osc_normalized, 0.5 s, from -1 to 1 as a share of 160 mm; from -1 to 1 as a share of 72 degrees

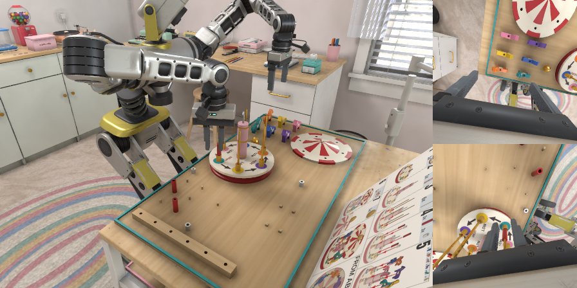R 388 -155 115, 0 0 -100, -88 -47 0, 26. L 384 270 185, 0 0 -100, 0 -100 0, 110. Base. Camera 793 -739 527, -49 72 -50, 83 56 0

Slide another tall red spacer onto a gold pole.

[-0.173, -0.579, -0.149, 0.001, 0.006, 0.218, 0.45, 0.000, 0.000, 0.000, 0.000, 0.000, 0.000, -1.00, 0.000, 0.000, 0.000]
